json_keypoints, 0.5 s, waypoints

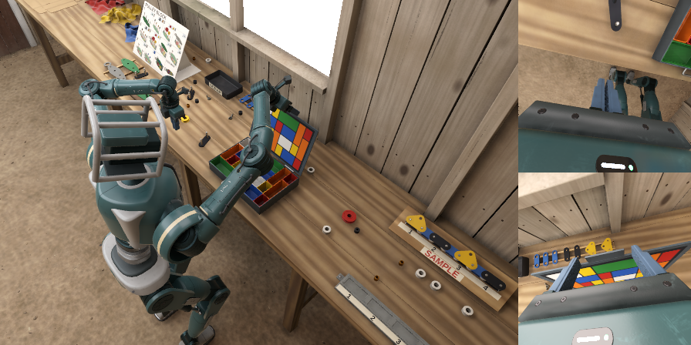R 690 8 293, 68 0 -73, 0 -100 1, 92. L 350 318 178, 0 1 -100, -1 -100 -1, 3. Base. Camera -172 -774 1274, 43 47 -77, 74 -67 1
{"right": {"points": [608.6, 8.2, 380.7, 689.9, 63.7, 292.0, 690.2, -48.6, 293.1]}, "left": {"points": [349.8, 317.3, 297.7, 349.7, 306.5, 177.6, 349.8, 329.4, 177.7]}, "base": [0.0, 0.0, 0.000]}

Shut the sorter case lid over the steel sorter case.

{"right": {"points": [614.3, 8.2, 374.0, 695.7, 63.8, 285.5, 696.1, -48.5, 286.6]}, "left": {"points": [350.0, 317.1, 297.8, 349.8, 304.5, 177.7, 350.0, 330.9, 177.9]}, "base": [0.1, -0.1, 0.000]}
